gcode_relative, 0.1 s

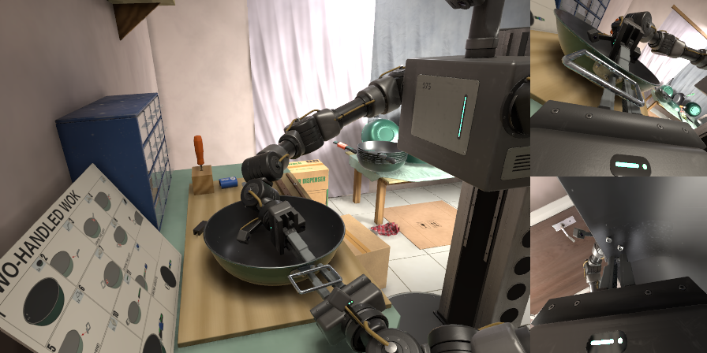R 540 214 85, -29 92 -28, -8 -31 -95, 7. L 530 243 72, 21 -98 1, -92 -19 35, 13. Base. Camera 699 729 475, -15 -92 -36, -98 18 -5

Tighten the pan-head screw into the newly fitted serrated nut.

T1 G91 G1 X0.0 Y0.0 Z0.0 A0.0 B0.0 C0.0 S0.2
T2 G91 G1 X0.6 Y-0.3 Z-0.1 A-1.5 B3.6 C-1.1 S13.1
